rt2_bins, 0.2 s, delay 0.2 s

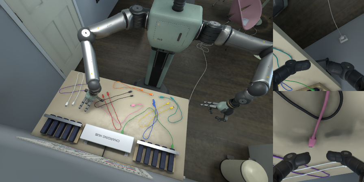R 550 -477 35, 3 -43 -90, 99 -9 7, 24, tips 0 -22 129, 23 100 132, 0 20 131, -23 102 130. L 464 440 138, 20 -15 -97, 63 78 1, 25, tips 0 23 129, 23 -103 129, 0 -20 131, -23 -103 129. Base. Camera 858 -48 966, -46 -8 -89, -26 96 5

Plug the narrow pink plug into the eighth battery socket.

0 127 129 117 127 128 119 206 128 128 128 128 128 128 128 128 128 128 128 128 128 128 128 128 128 128 204 128 128 128 128 128 128 128 128 128 128 128 128 128 128 128
